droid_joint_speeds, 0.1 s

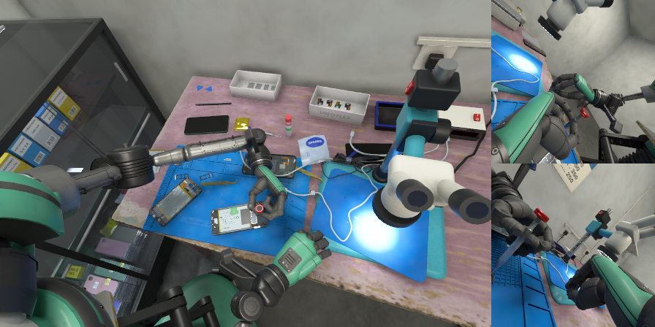R joints 24 21 -61 106 -42 -53 67, 494 46 50, 61 10 -79, 76 24 61, 0, tips 13 40 123, 21 48 125, 4 50 125, -12 51 122, -28 53 109. L joints 39 35 -39 60 128 -96 -20, 409 145 81, -81 -57 -15, -58 82 2, 0, tips 19 -38 106, 19 -54 107, 7 -45 63, -10 -43 56, -22 -41 51. Torso joints 245. Camera 362 -77 694, 13 52 -84, 88 -45 -15

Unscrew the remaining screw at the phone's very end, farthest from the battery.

[0.00, 0.00, 0.00, 0.00, 0.00, 0.00, 0.00, 1.00, 0.000, 0.000, 0.000, 0.000, 0.000, 0.000, 0.000, 0.000, 0.000, 0.000, 0.000, 0.000, 0.000, 0.000, 0.000, 0.00, 0.00, 0.00, 0.00, 0.00, 0.00, 0.00, 1.00, 0.000, 0.000, 0.000, 0.000, 0.000, 0.000, 0.000, 0.000, 0.000, 0.000, 0.000, 0.000, 0.000, 0.000, 0.000, 0.000]
